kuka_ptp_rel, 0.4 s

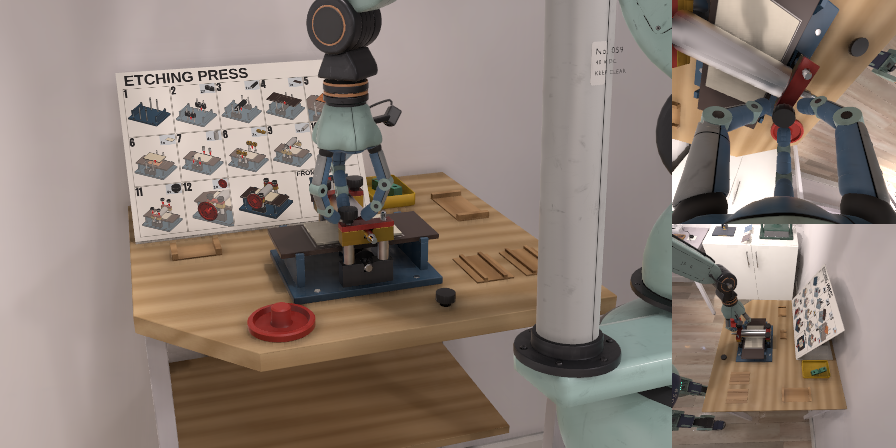R joints -36 23 112 -5 40 -136, 361 266 128, 0 0 -100, -100 7 0, 36, tips 0 -26 146, 22 13 146, -23 13 146. Torso joints 308. Base. Camera -558 561 482, 89 -27 -36, -30 -95 -2

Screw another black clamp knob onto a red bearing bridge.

PTP_REL {A1 0.02, A2 0.23, A3 0.04, A4 -0.01, A5 -0.27, A6 -26.28}
GRIP(23.2)
SET_thumb({thumb_x 0.0, thumb_y 2.6, thumb_z 0.0})
SET_index({index_x -2.3, index_y -1.2, index_z 0.1})
SET_middle({middle_x 1.8, middle_y -1.1, middle_z 0.0})
